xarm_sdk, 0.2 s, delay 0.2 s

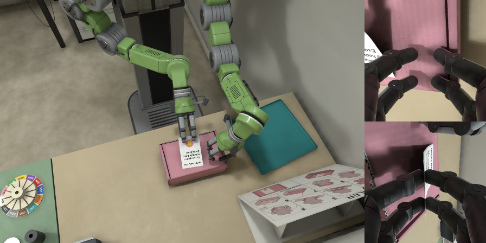R 514 -30 903, 80 -11 -59, 58 -8 81, 0, tips 18 -6 146, 18 5 145, -18 5 147, -18 -6 146. L 591 55 872, -5 -30 -95, 18 93 -31, 16, tips 19 16 147, 18 -16 147, -18 -16 147, -18 15 147. Base. Camera 924 -188 1826, -46 15 -88, 30 95 1
right.set_servo_cartesian([514.1, -29.6, 903.2, 125.8, 0.1, 82.5])
right.set_gripper_position(0)
right.move_thumb(18.3, -6.2, 145.5)
right.move_index(18.4, 5.5, 145.5)
right.move_middle(-18.4, 5.2, 146.6)
right.move_ring(-18.4, -6.3, 146.3)
left.set_servo_cartesian([590.6, 55.5, 871.9, -162.0, 0.4, 169.0])
left.set_gripper_position(106)
left.move_thumb(18.6, 15.8, 146.7)
left.move_index(18.4, -16.0, 146.9)
left.move_middle(-18.4, -16.2, 146.6)
left.move_ring(-18.4, 15.2, 146.9)
base.move(0.0, 0.0, 0.0)

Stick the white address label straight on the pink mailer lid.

right.set_servo_cartesian([524.5, -31.6, 923.9, 129.0, 0.2, 82.5])
right.move_thumb(18.3, 1.3, 141.8)
right.move_index(18.4, -6.9, 139.1)
right.move_middle(-18.4, -9.8, 139.6)
right.move_ring(-18.4, 9.0, 138.6)
left.set_servo_cartesian([589.7, 54.9, 869.5, -162.0, 0.0, 169.0])
left.set_gripper_position(107)
left.move_thumb(18.7, 16.3, 146.8)
left.move_index(18.4, -15.3, 147.5)
left.move_middle(-18.4, -16.4, 146.5)
left.move_ring(-18.4, 19.2, 146.9)
base.move(0.0, -0.1, 0.0)
